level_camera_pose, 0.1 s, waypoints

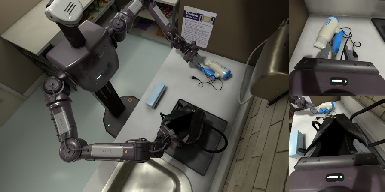R 82 843 220, 60 54 58, 69 0 -72, 110. L 281 934 702, 69 52 -50, -59 0 -81, 46. Base. Camera 1907, -11 89 45, 99 12 0
R520711305560554558569500428110 L570734426569552450441500419046 B500500500

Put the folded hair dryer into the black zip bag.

R520711305560555558569500428110 L573730424544583466439500421046
